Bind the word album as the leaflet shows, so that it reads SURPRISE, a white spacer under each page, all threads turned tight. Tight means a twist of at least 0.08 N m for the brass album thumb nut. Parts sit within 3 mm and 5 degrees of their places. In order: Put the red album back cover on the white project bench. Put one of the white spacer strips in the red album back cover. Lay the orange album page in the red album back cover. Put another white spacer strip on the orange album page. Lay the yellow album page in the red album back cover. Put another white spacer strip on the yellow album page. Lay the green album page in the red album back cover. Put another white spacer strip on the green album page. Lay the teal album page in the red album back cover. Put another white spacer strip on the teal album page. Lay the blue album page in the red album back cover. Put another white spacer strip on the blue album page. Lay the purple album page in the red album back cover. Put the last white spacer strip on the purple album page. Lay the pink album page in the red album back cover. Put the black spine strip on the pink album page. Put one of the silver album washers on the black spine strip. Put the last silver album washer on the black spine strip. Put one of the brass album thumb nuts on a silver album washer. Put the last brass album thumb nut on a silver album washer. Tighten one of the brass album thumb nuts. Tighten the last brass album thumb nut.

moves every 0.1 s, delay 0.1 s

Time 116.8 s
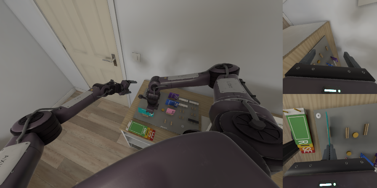C552 R518663335500600500535500594001e585564323 L484643380562555556548417529096e419576272 E474552

R512474522487514511500 L512497491
R513476526486515513500 L526495484
R512476527487515514500 L539493476
R512477526487515513500 L548492471
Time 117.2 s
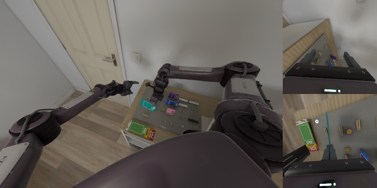C552 R523652345482597484550523583001e594560318 L489642377562555556548417529096e418576272 E474552

R512478524487515512500 L553495474
R510479523488514512500 L551500483
R508483518491511509500 L538507497
R505489513494508506500 L522510507
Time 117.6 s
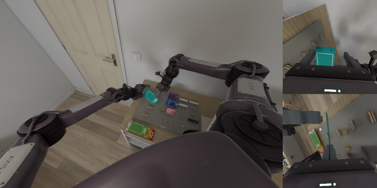C552 R528642357459587473560548564001e596558316 L512641368562555556548417529096e422579273 E474552

R501494506497504503500 L509506506
hold
hold
hold
